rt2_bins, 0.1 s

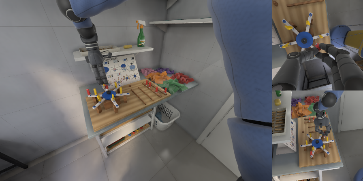R 644 93 246, -9 -10 -99, -99 -13 10, 0, tips 0 -9 175, 15 14 178, -15 3 175. Base. Head -10 35. Camera 142 -17 516, 81 -14 -58, -17 -99 0

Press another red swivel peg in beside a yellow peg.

0 120 143 121 128 129 132 255 128 128 128 128 128 128 128 128 128 128 128 128 128 128
